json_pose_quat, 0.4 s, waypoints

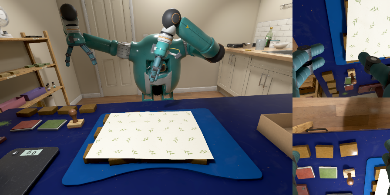R 368 -426 1078, 0 0 -100, 0 100 0, 126, tips 0 -75 146, 12 74 147, -12 74 147. L 544 -45 1018, 11 -34 -93, 98 -10 15, 52, tips 0 35 146, 12 -34 147, -12 -34 146. Camera 1128 -59 1179, -92 -4 -39, -1 100 -6
{"right": {"position": [0.368, -0.426, 1.078], "rotation": [0.001, 0.000, 1.000, 0.000], "gripper": 0.126, "thumb": [0.000, -0.075, 0.146], "index": [0.012, 0.074, 0.147], "middle": [-0.012, 0.074, 0.147]}, "left": {"position": [0.544, -0.045, 1.018], "rotation": [0.166, 0.738, 0.650, -0.075], "gripper": 0.052, "thumb": [0.000, 0.035, 0.146], "index": [0.012, -0.034, 0.147], "middle": [-0.012, -0.034, 0.146]}}

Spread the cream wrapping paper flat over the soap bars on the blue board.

{"done": true}
